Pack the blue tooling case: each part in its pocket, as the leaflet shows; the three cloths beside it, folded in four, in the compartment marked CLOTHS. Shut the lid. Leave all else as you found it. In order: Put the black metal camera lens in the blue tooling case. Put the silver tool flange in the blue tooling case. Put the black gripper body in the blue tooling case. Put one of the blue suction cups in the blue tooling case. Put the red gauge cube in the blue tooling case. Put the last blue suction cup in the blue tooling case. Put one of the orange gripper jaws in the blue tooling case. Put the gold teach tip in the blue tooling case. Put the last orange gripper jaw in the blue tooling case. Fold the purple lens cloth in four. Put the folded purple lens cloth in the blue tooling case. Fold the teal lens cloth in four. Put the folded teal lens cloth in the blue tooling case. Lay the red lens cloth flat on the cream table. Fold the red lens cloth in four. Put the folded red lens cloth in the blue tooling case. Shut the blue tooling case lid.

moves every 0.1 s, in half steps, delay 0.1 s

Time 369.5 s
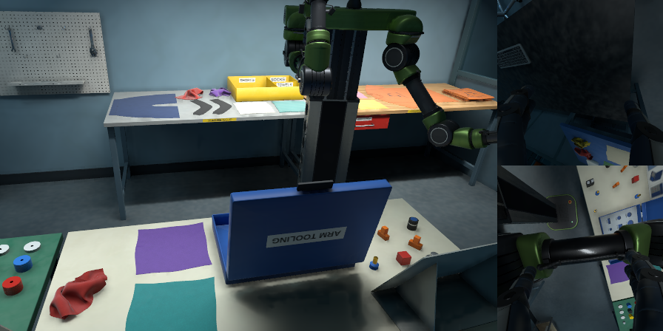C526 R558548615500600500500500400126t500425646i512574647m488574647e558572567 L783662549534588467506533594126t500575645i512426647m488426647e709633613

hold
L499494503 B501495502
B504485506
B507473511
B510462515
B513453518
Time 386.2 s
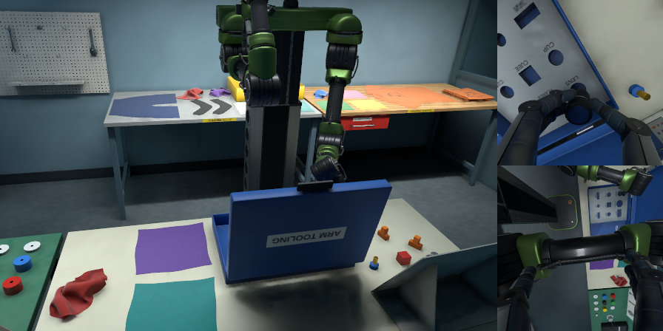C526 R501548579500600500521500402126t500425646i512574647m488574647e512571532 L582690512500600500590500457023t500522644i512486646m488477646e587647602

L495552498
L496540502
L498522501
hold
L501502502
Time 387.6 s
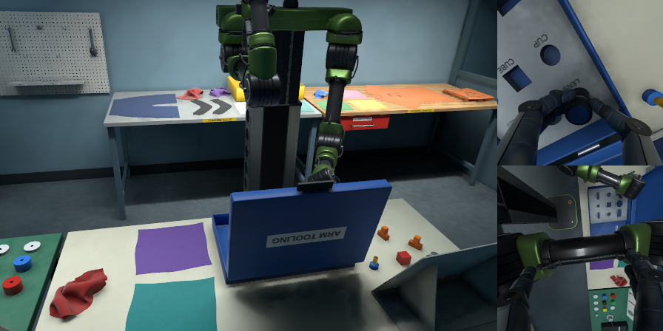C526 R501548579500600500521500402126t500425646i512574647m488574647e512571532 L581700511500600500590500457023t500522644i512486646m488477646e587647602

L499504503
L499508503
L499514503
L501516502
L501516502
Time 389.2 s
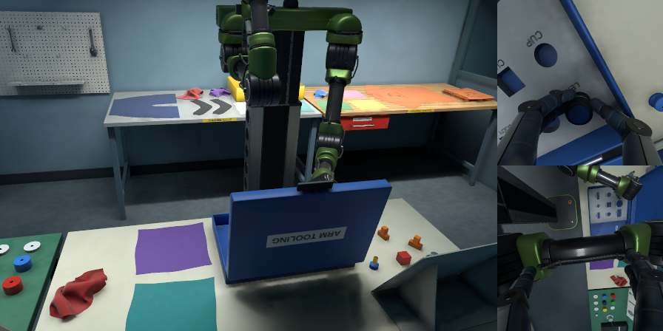C526 R501548579500600500521500402126t500425646i512574647m488574647e512571532 L581705511500600500590500457025t500523645i512485646m488476646e587647603

Lt500503499i500496500m500496500
Lt500508500i500487500m500492500
Lt500509500i500482500
Lt500505500i500488500m500496500
Lt500502500m500499500
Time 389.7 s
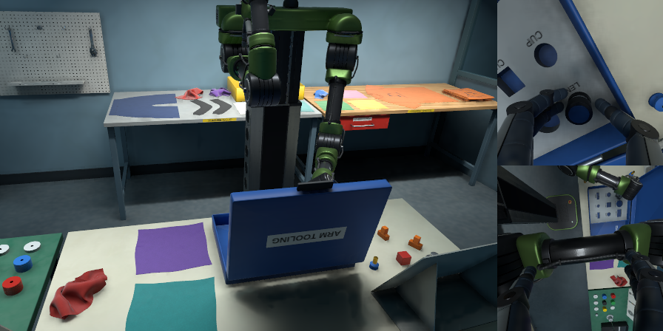C526 R501548579500600500521500402126t500425646i512574647m488574647e512571532 L581705511500600500590500457045t500532645i512471646m488468646e587647603

hold
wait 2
L501488502
L501474502
L501452502
L501434502
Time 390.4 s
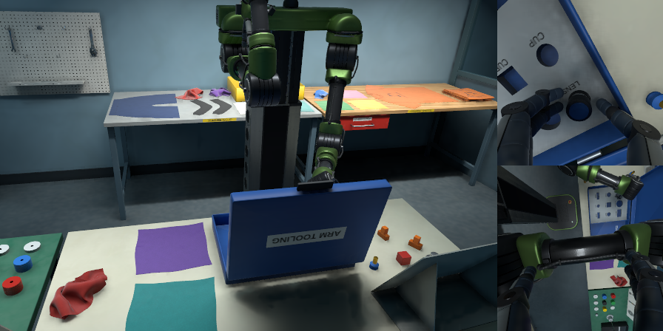C526 R501548579500600500521500402126t500425646i512574647m488574647e512571532 L581702511500600500590500457047t500532645i512468646m488468646e587647603

L507420501
L521416502
L548426500
L578444498
L603468496500498500500
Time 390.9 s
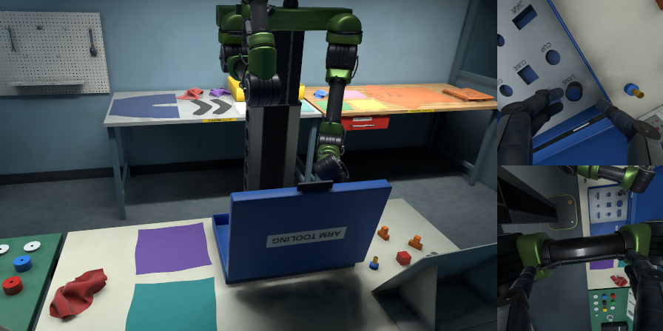C526 R501548579500600500521500402126t500425646i512574647m488574647e512571532 L585687511500600500590500457047t500532645i512468646m488468646e588647602

L620486495
L628496493
L631500494499498498500
L631502494499496498500
L629504495
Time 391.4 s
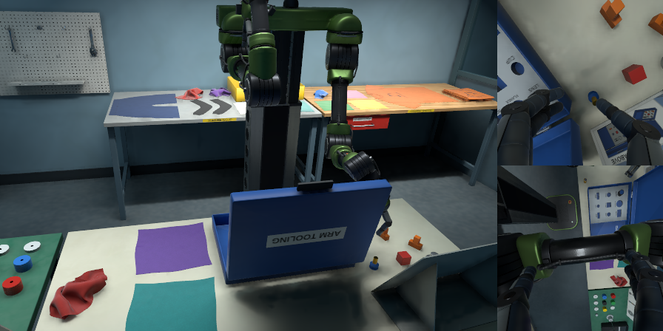C526 R501548579500600500521500402126t500425646i512574647m488574647e512571532 L611684509500600500591500458047t500532645i512468646m488468646e596647601

L628506493
L628510493500498500500
L629514490
L629518489
L626524488499498498500
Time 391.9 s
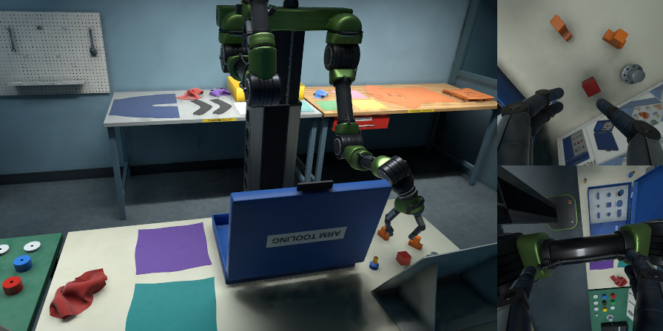C526 R501548579500600500520500402126t500425646i512574647m488574647e512571532 L638686507500600501591501460047t500532645i512468646m488468646e606645599

L621528487499496498500
L611528488
L596524490
L571518492
L549512496
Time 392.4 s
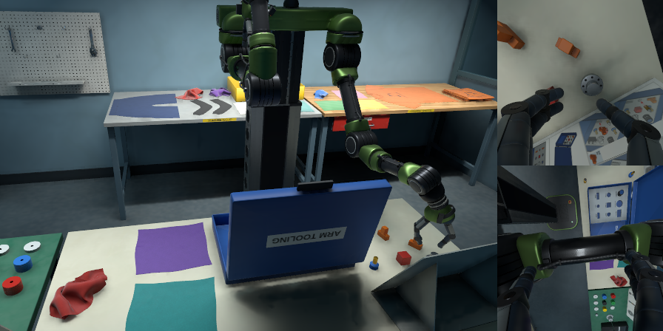C526 R502547579500600500521500402126t500425646i512574647m488574647e512571532 L662692504500600501592500461047t500532645i512468646m488468646e617640593

L525504498
L512500501
hold
hold
hold
hold
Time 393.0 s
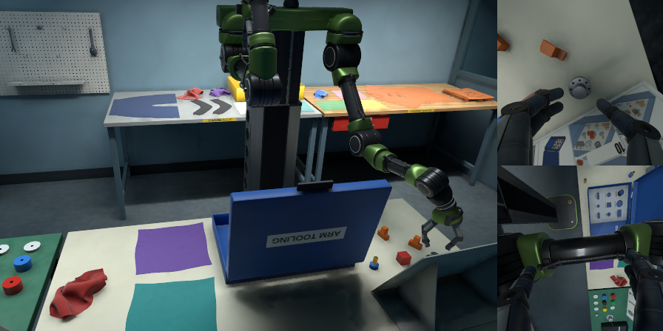C526 R502547579500600500521500402126t500425646i512574647m488574647e512571532 L667694503500600500592500461047t500532645i512468646m488468646e620638591

hold
hold
L496498502
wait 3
L499506503
L498514501
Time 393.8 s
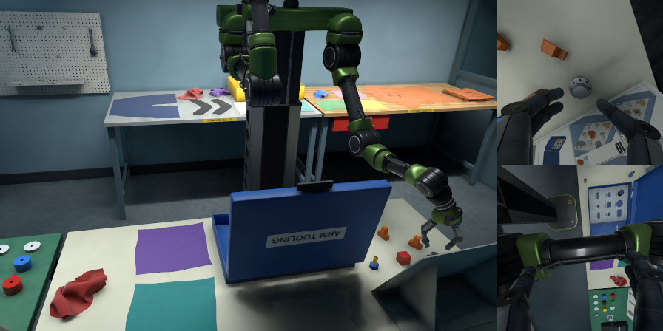C526 R502547579500600500521500402126t500425646i512574647m488574647e512571532 L667694503500600500592500461047t500532645i512468646m488468646e620638591

L498526501
L500534500
L501540502
L501540502
L498534501
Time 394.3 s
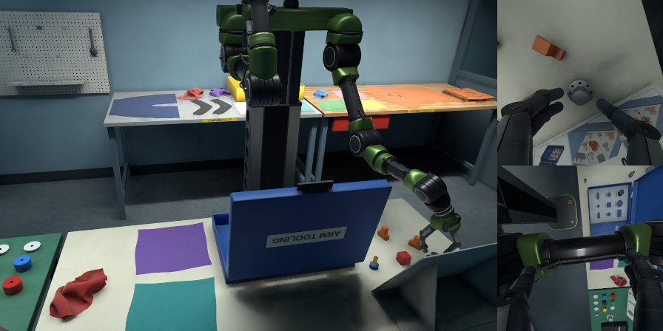C526 R502547579500600500521500402126t500425646i512574647m488574647e512571532 L667700503500600500592500461047t500532645i512468646m488468646e620637591

L498526501
L498516501
hold
hold
hold
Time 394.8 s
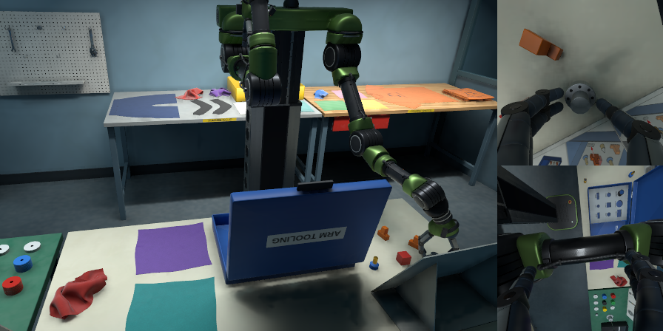C526 R502547579500600500521500402126t500425646i512574647m488574647e512571532 L667705503500600500592500461047t500532645i512468646m488468646e620637590

Lt500497500i500504500m500504500
Lt500496500m500505500
Li500504500
Lt500496500i500504500m500505500
Lt500496500i500504500m500505500
Li500504500m500505500
Lt500496500i500504500m500505500
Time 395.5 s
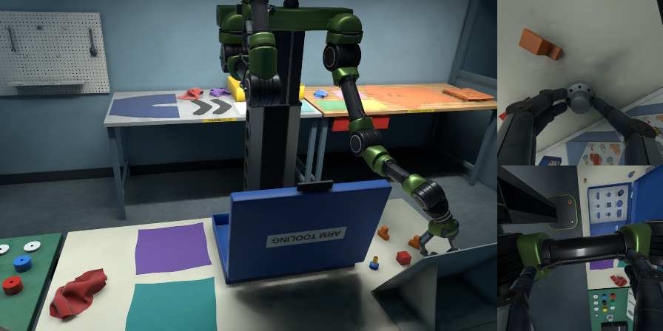C526 R502547579500600500521500402126t500425646i512574647m488574647e512571532 L667705503500600500592500461035t500527645i512474646m488475646e620637590

Li500504500m500505500
Lt500497500i500504500m500505500
Lt500497500i500504500m500505500
Lt500497500i500504500m500505500
Lt500499500i500504500m500505500
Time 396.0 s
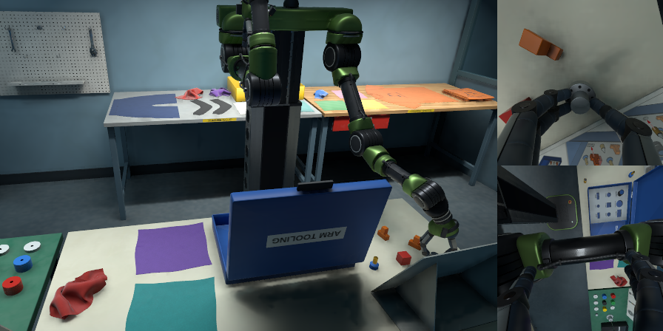C526 R502547579500600500521500402126t500425646i512574647m488574647e512571532 L667705503500600500592500461024t500522645i512480646m488482646e620637590

Lt500502501i500504501m500499500
Li500504501m500499500
Li500505500
Lt500496499i500503499m500504499
Lt500489496i500507497m500509497
hold
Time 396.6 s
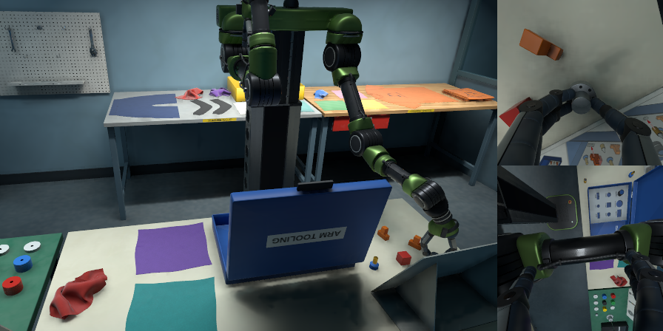C526 R502547579500600500521500402126t500425646i512574647m488574647e512571532 L667705503500600500592500461022t500523646i512485647m488483647e620637590

Lt500490497i500507497
Lt500489496i500509496m500509497
Lt500487495i500511495m500511496
Li500511496
hold
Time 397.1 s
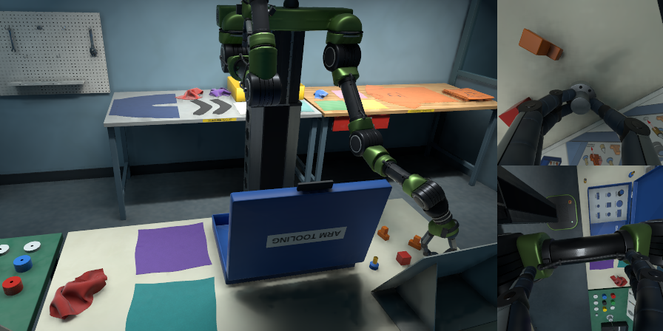C526 R502547579500600500521500402126t500425646i512574647m488574647e512571532 L667705503500600500592500461018t500520644i512486646m488485646e620637590

Lt500487496
hold
L499492503
L499480503
L499460503
L499438503
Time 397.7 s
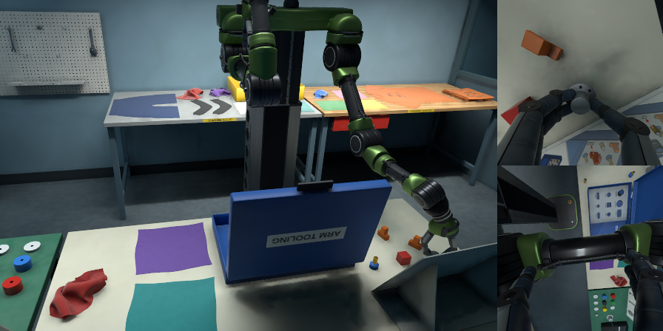C526 R502548579500600500521500402126t500425646i512574647m488574647e512571532 L667704503500600500592500461018t500520645i512486646m488485646e620637590

L493418503
L481408502t500485495i500513495m500513495
L457414502t500483493i500514494m500515494
L425432505t500481492i500516493m500516493
L398456506
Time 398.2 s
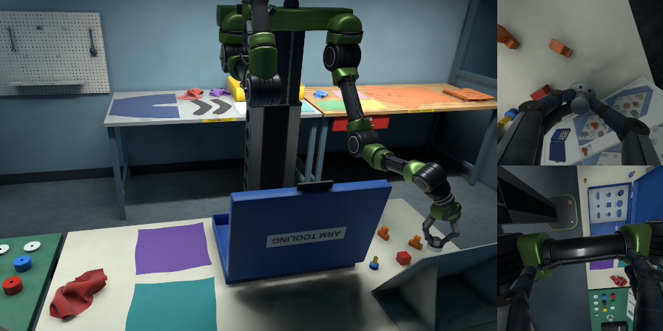C526 R502547579500600500521500402126t500425646i512574647m488574647e512571532 L663687503500600500592500461017t500520644i512486646m488486646e619638592

L380476505
L373490504t500482493
L371496505
L371498505
L371496505
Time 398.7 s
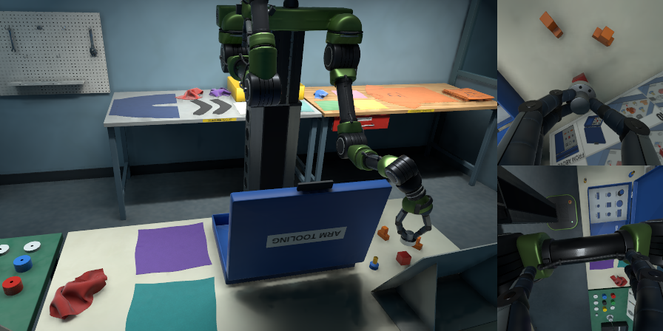C526 R501548579500600500521500402126t500425646i512574647m488574647e512571532 L638684504501600500592499461017t500520644i512486646m488486646e608643595

L369496506
L370496508
L370496508
L371496505
L371496505
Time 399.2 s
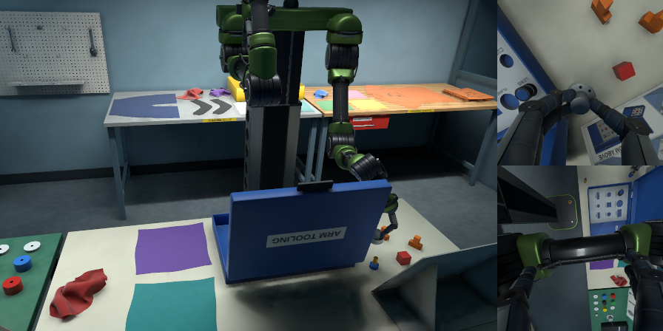C526 R501548579500600500521500402126t500425646i512574647m488574647e512571532 L610683505501600500592499461017t500520644i512486646m488486646e598644597

L371496505
L371496505
L371496505
L373500506
L380506505
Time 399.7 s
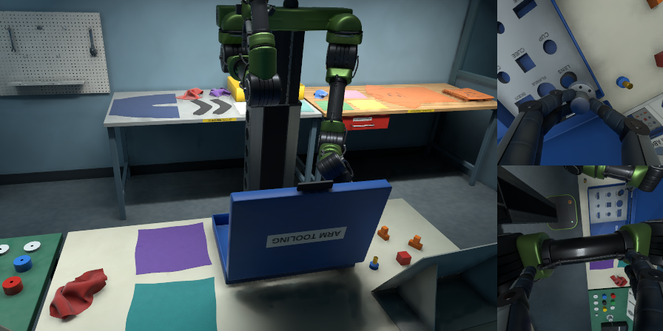C526 R501548579500600500521500402126t500425646i512574647m488574647e512571532 L583683505501600500592499461017t500520644i512486646m488486646e587643595

L395522505
L417542506
L443556506
L467562504
L484558503
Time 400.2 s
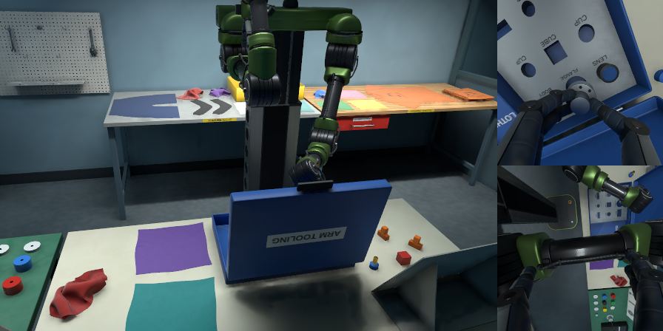C526 R501548579500600500521500402126t500425646i512574647m488574647e512571532 L563691506501600500592499461017t500520644i512486646m488486646e578640593

L495548502
L499532503
hold
L502504504
hold
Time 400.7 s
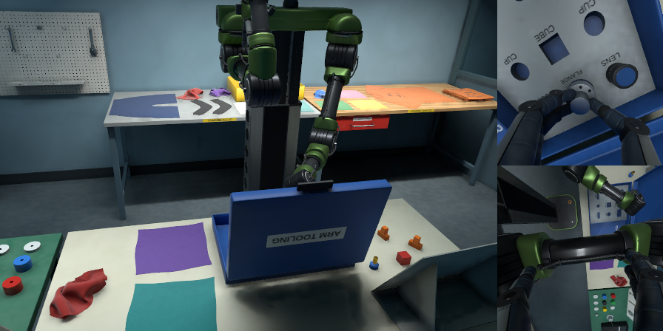C526 R501548579500600500521500402126t500425646i512574647m488574647e512571532 L562699506500600500592500461017t500520644i512486646m488486646e577639593

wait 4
L503498501
Lm500517492
hold
L503496503
hold
hold
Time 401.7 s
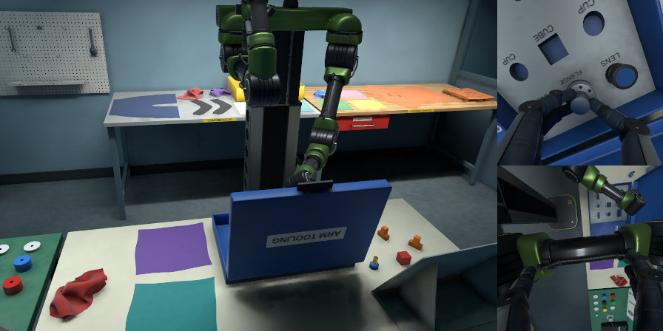C526 R501548579500600500521500402126t500425646i512574647m488574647e512571532 L562699506500600500592500461017t500520644i512486646m488486646e578639593

hold
L501504502
L501510502
L499514503
L499516503
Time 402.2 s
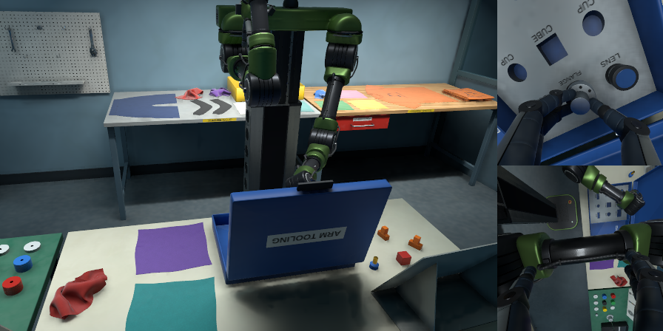C526 R501548579500600500521500402126t500425646i512574647m488574647e512571532 L563700506500600500592500461017t500520644i512486646m488486646e578639593

L501516502
L502516504
hold
L501504502
hold
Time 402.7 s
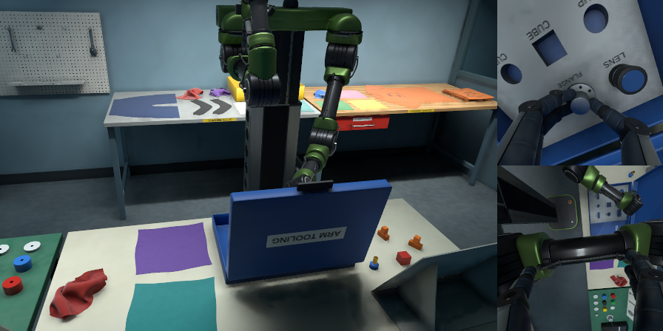C526 R501548579500600500521500402126t500425646i512574647m488574647e512571532 L562703506500600500592500461017t500520644i512486646m488486646e578639593

hold
hold
Lt500487496i500512496m500513495
Lt500495499i500504499m500504499
Lt500501500i500499500m500499500
Lt500502500i500498500m500498500
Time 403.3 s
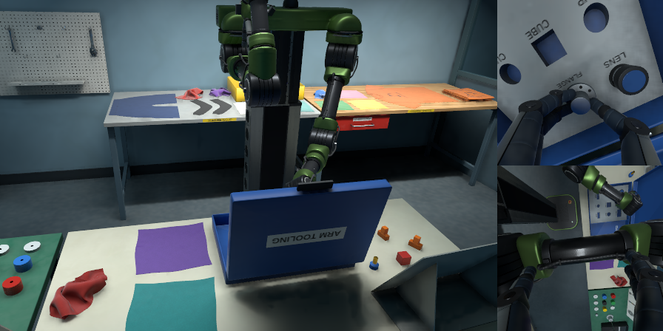C526 R501548579500600500521500402126t500425646i512574647m488574647e512571532 L562704506500600500592500461019t500521645i512485646m488485646e577639593

Lt500503500i500497500m500497500
Lt500503500i500496500m500496500
Lt500512500i500485500m500485500
Lt500510500
Lt500506500i500489500m500489500
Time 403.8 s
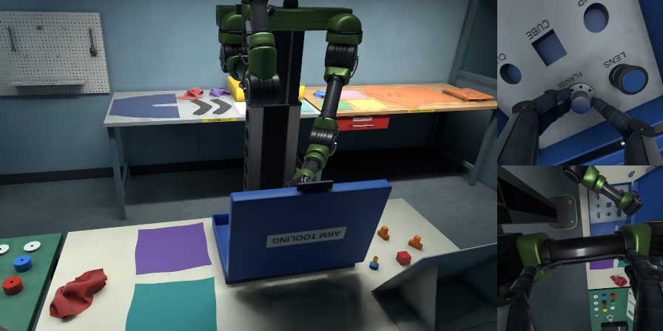C526 R501548579500600500521500402126t500425646i512574647m488574647e512571532 L562704506500600500592500461037t500530645i512476647m488475646e577639593

hold
hold
hold
L502488504t500501500
L502474504
L502452504
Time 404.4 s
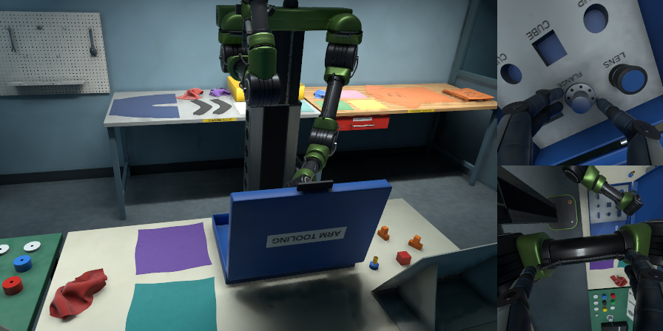C526 R501548579500600500521500402126t500425646i512574647m488574647e512571532 L562703506500600500592500461048t500533645i512468647m488468646e578639593

L502436504
L508422508500498500500
L517420519500496500500
L535430539500490500500
L554448561500486500500
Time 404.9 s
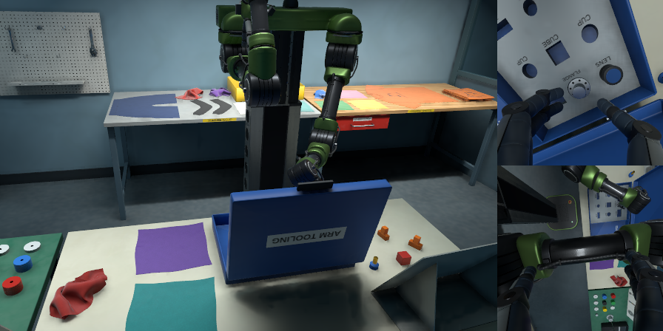C526 R501548579500600500521500402126t500425646i512574647m488574647e512571532 L564689507500600500593500462049t500534645i512468647m488468646e578640594

L573470579500484500500
L582488590500482500500
L586498595502480499500
L586500595502478499500
L586502595502478499500
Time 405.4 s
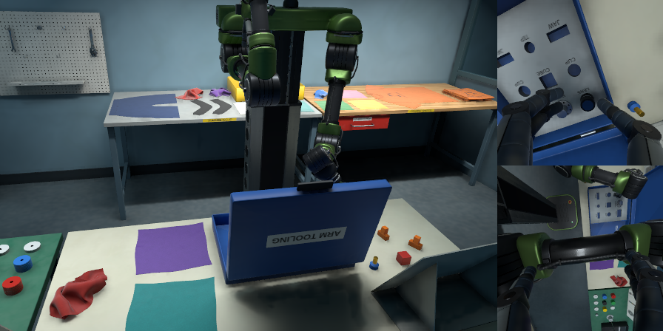C526 R501548579500600500521500402126t500425646i512574647m488574647e512571532 L579684524500600499597500475049t500534645i512468647m488468646e586649607

L586502595502480499500
L586502595502480499500
L586500595500480500500
L586502595500478500500
L586502595500480500500
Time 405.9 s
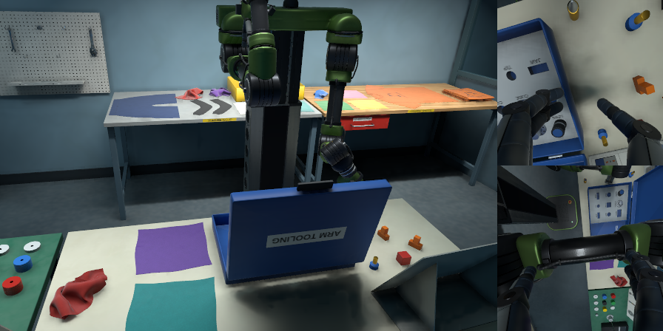C526 R501548579500600500520500402126t500425646i512574647m488574647e512571532 L598684544500600499599500490049t500534645i512468647m488468646e594656625

L586502595502480499500
L586502595502480499500
L585502593502478499500
L585504593501478497500
L586508591501478497500
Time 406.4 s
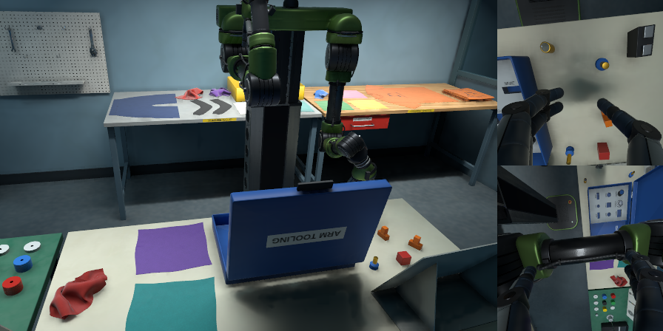C526 R501548579500600500521500402126t500425646i512574647m488574647e512572532 L616685564499600500600501505049t500534645i512468647m488468646e599659643

L588514590501480497500
L589520587500480500500
L588522584500480500500
L580524576501480497500
L569522566501482497500
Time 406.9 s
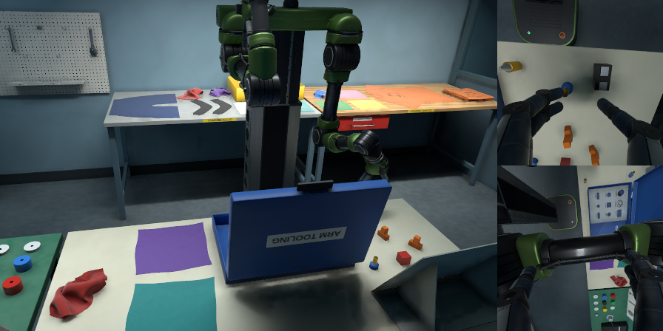C526 R502547579500600500521500402126t500425646i512574647m488574647e512572532 L635688582499600500598501520049t500534645i512468647m488468646e596658657

L552518549501486497500
L537512534
L521506517
L509502509499498498500
L502500504
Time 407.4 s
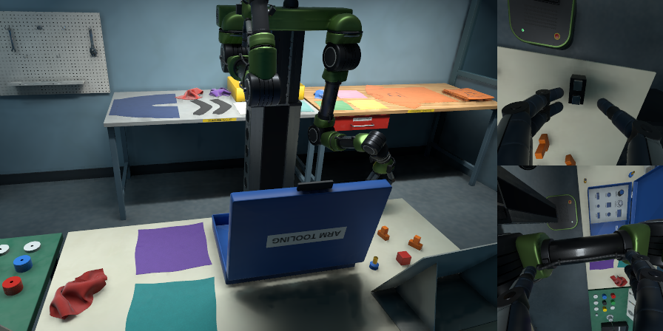C526 R502547579500600500520500402126t500425646i512574647m488574647e512572532 L644692590500600500596500528049t500534645i512468647m488468646e592657661

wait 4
L498500501
hold
hold
hold
L497508499
L497518497500502500500
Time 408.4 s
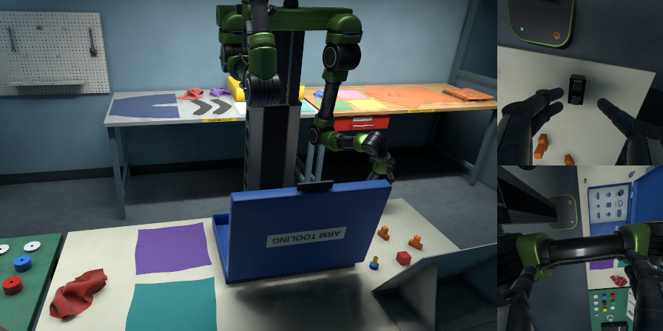C526 R502547579500600500521500402126t500425646i512574647m488574647e512572532 L644692590500600500596500528049t500534645i512468647m488468646e592657662

L493536494
L492548492500504500500
L493554494
L497550497
L497542499
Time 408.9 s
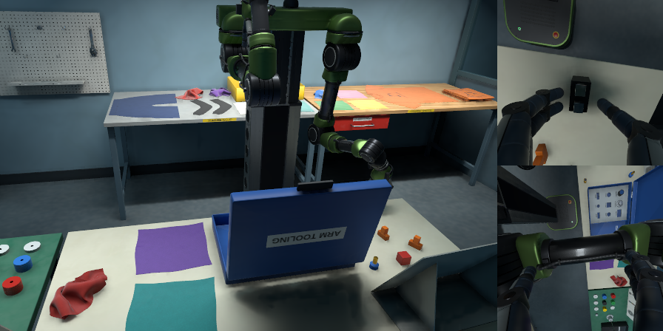C526 R502547579500600500521500402126t500425646i512574647m488574647e512572532 L643700589500600500596500526049t500534645i512468647m488468646e592657663

L500532500
L499520503
hold
hold
hold
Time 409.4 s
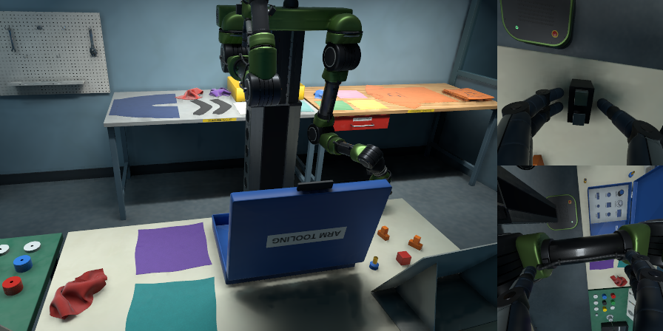C526 R502547579500600500521500402126t500425646i512574647m488574647e512572532 L643706589500600500597500526049t500534645i512468647m488468646e592657663

Lt500496500i500504500m500504500
Li500505500m500505500
Lt500495500i500505500
Lt500495500i500505500m500504500
Lt500496500i500505500m500504500
Lt500496500i500505500m500504500
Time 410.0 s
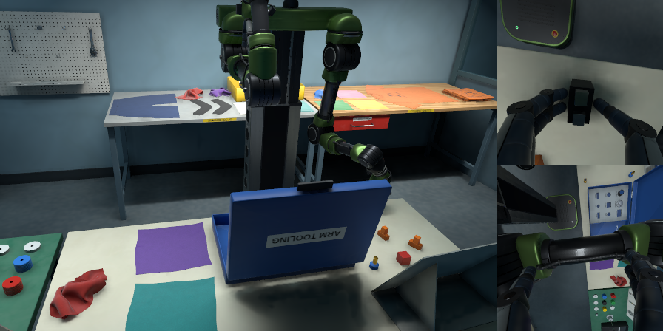C526 R502547579500600500521500402126t500425646i512574647m488574647e512572532 L643706589500600500597500526037t500528645i512474647m488473646e591657663

Lt500496500i500505500m500504500
Lt500496500i500505500m500504500
Lt500496500i500499500m500504500
Lt500497499i500503499m500502499
Lt500488496i500511497m500508498
Lt500480492i500518494m500515495
Lt500478491i500519493m500518494
Lt500478491i500519493
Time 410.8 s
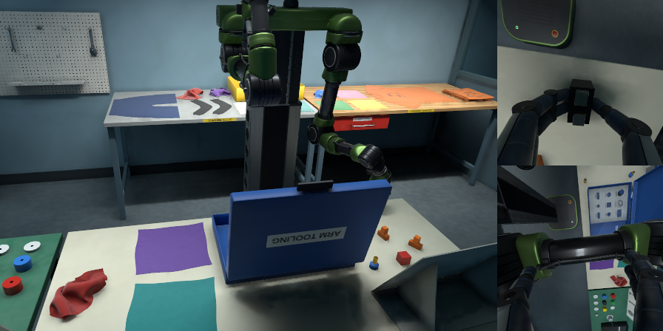C526 R502548579500600500521500402126t500425646i512574647m488574647e512572532 L643706589500600500597500526027t500522645i512479647m488478646e591657663

Lm500518494
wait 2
L500486500
L500470500
L500446500
L498426501500502500500
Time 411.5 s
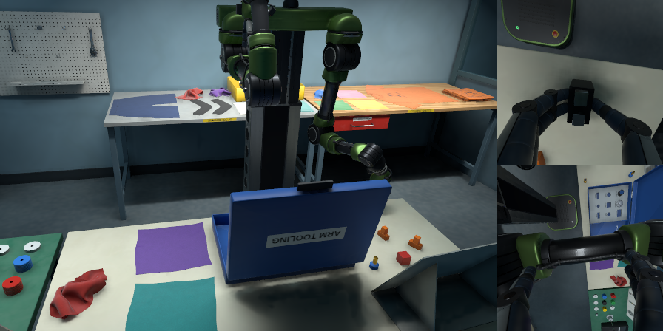C526 R502547579500600500521500402126t500425646i512574647m488574647e512572532 L643703588500600500596500526026t500522644i512479646m488478646e592657663

L490408493500504500500
L477404484500510500500
L454420461500522500500
L431444443500532500500
L412470425501540502500
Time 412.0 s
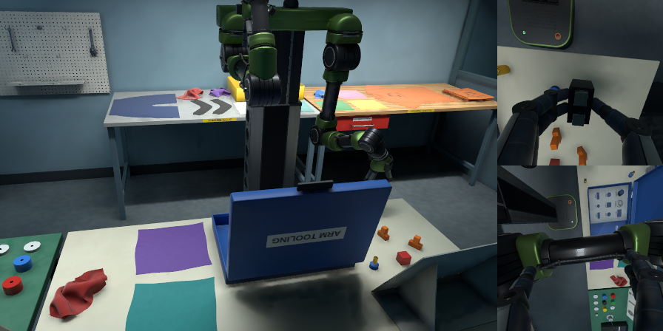C526 R502547579500600500521500402126t500425646i512574647m488574647e512572532 L638686584501600499598499518026t500522644i512479646m488478646e594657660

L404486418501544502500
L401494415501546502500
L401496415500548500500
L398498414498548501500
L398498414498548501500
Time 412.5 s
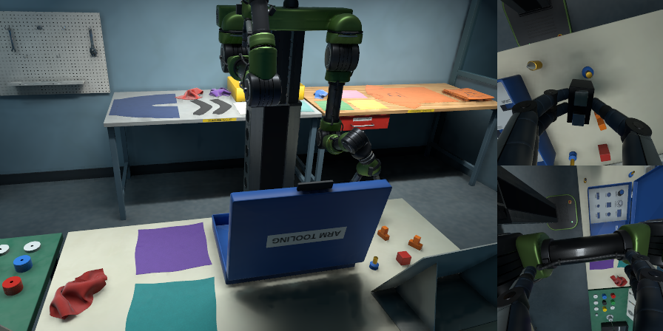C526 R502548579500600500521500402126t500425646i512574647m488574647e512572532 L618683567501600500599499486026t500522644i512479646m488478646e599658651

L398498414499546503500
L400498413499546503500
L400498413499548503500
L400498413498548501500
L400498413498548501500
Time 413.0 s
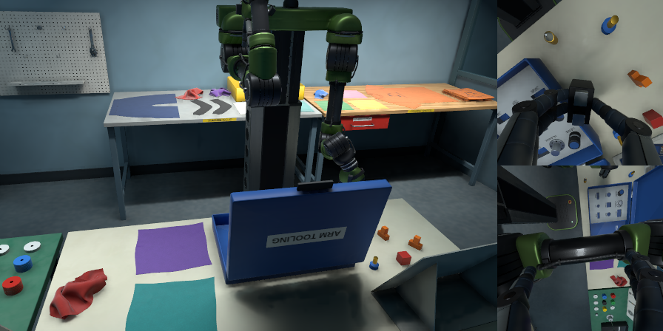C526 R501548579500600500521500402126t500425646i512574647m488574647e512572532 L597683548501600500588500453026t500522644i512479646m488478646e597658637

L400496413498548501500
L400496413499548503500
L400496413499546503500
L400498413498546501500
L400498413498546501500
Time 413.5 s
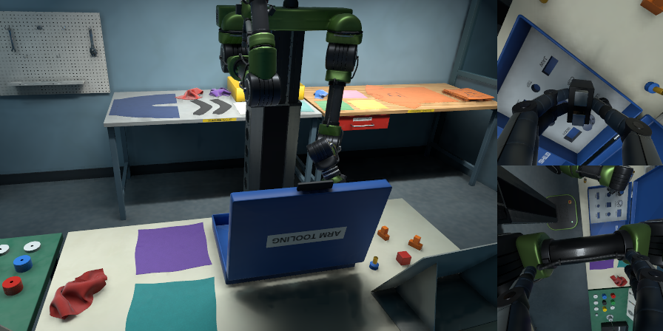C526 R501548579500600500521500402126t500425646i512574647m488574647e512571532 L576683529500600500567500426026t500522644i512479646m488478646e591655622

L400498413498548501500
L403498414498548501500
L406504417499546503500
L410512422499542503500
L427530434499536503500
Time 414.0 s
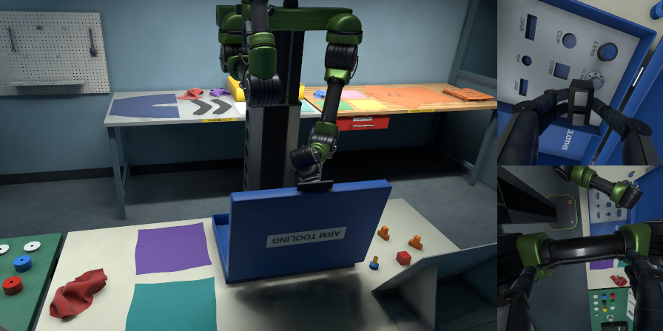C526 R501548579500600500521500402126t500425646i512574647m488574647e512571532 L555684511501600501538500408026t500522644i512479646m488478646e582648606

L445548450498528501500
L467562471498518501500
L483566486
L496558495
L500546500
